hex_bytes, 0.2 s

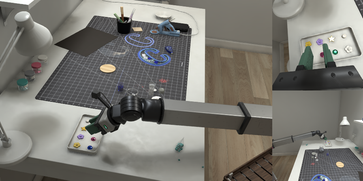R -107 818 904, -73 65 18, 24 0 97, 28. Camera 896, 4 58 81, 100 -6 0

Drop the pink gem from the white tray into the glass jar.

8067FB7FE7F57E67F1B3A
